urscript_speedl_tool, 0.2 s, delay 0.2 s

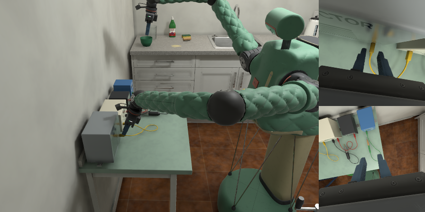R -81 363 1558, -20 98 1, 4 0 100, 28. L -190 743 1033, -43 90 1, 4 0 100, 28. Camera 816, -1 50 87, 100 2 0

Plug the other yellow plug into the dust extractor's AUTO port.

speedl(in_tool([-0.002, 0.001, -0.002, 0.00, 0.00, 0.00]), a=5) # right
rq_move(190) # right
speedl(in_tool([-0.072, 0.003, -0.201, 0.00, 0.00, 0.00]), a=5) # left
rq_move(97) # left
